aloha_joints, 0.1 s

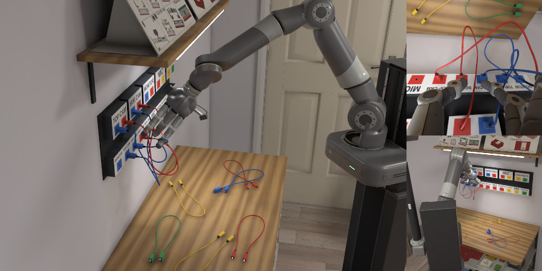R joints 43 27 31 98 -49 30 -52, 732 -250 1154, 55 -25 -80, 51 85 8, 29, tips 0 -27 176, 30 124 157, 0 25 178, -30 124 158. Torso joints 826. Base. Camera 1164 1232 1852, -34 -84 -42, -93 37 1
[0.753, 0.475, 0.543, 1.704, -0.858, 0.525, -0.906, 0.19, 0.000, -0.027, 0.176, 0.030, 0.124, 0.157, 0.000, 0.025, 0.178, -0.030, 0.124, 0.158, 0.826, 0.000, 0.000, 0.000]

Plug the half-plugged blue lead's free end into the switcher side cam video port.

[0.824, 0.413, 0.578, 1.783, -0.807, 0.495, -0.943, 0.19, 0.000, -0.027, 0.176, 0.030, 0.124, 0.157, 0.000, 0.026, 0.178, -0.030, 0.125, 0.157, 0.826, 0.000, 0.000, 0.000]
